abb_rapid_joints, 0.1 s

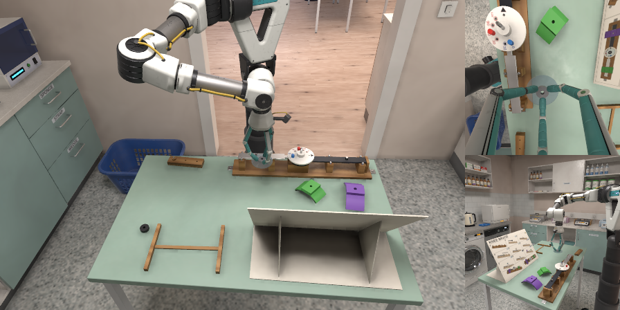R joints 86 50 -108 117 -103 73 -52, 376 -151 132, 0 0 -100, 54 -84 0, 22, tips 0 -18 199, 15 9 199, -14 9 199. Torso joints 500. Base. Camera 1171 -495 877, -74 22 -64, 34 94 -7
MoveAbsJ [85.5,49.5,-107.9,117.4,-103.2,72.7,-52.4], vmax, fine, tool0;
g_MoveTo 21.7;
Set_thumb [0.0,-17.6,198.8];
Set_index [14.7,9.0,199.4];
Set_middle [-14.4,8.8,199.3];
Set_torso [500.1];
Set_base [0.0,0.0,0.0];

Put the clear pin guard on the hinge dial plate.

MoveAbsJ [86.2,37.1,-106.6,115.1,-101.4,74.4,-52.9], vmax, fine, tool0;
g_MoveTo 6.8;
Set_thumb [0.0,-5.5,195.7];
Set_index [-2.6,-1.9,192.8];
Set_middle [2.0,-1.1,192.7];
